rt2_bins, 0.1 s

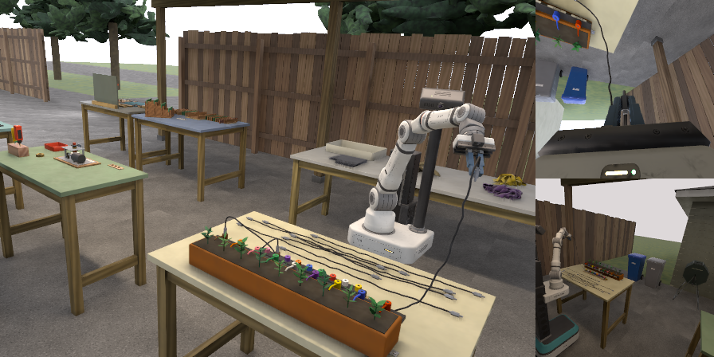R 546 478 520, 65 37 -67, -52 86 -3, 14. Base. Camera 1868 740 816, -74 -61 -29, -65 76 6

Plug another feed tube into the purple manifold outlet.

0 127 128 136 132 127 128 255 128 128 128
